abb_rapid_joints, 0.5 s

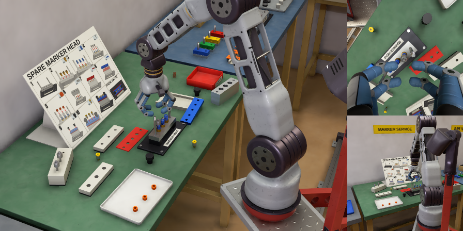R joints 67 19 114 -2 47 -63, 477 -441 112, -2 0 -100, 100 -5 -2, 25, tips 18 -21 131, 18 20 130, -18 16 129, -18 -16 129. Torso joints 378. Base. Camera 1003 909 1078, -33 -76 -56, -91 41 0
MoveAbsJ [66.8,19.4,114.2,-1.5,46.7,-62.9], vmax, fine, tool0;
g_MoveTo 24.7;
Set_thumb [18.4,-20.6,130.5];
Set_index [18.4,20.1,130.5];
Set_middle [-18.4,15.7,128.9];
Set_ring [-18.4,-15.8,129.0];
Set_torso [377.6];
Set_base [0.0,0.0,0.0];

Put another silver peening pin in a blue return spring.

MoveAbsJ [54.7,23.9,103.6,-0.6,53.5,-37.5], vmax, fine, tool0;
g_MoveTo 22.9;
Set_thumb [18.4,-19.5,130.4];
Set_index [18.4,19.3,130.1];
Set_middle [-18.4,19.5,130.5];
Set_ring [-18.4,-19.2,130.8];
Set_base [-0.1,0.1,0.0];
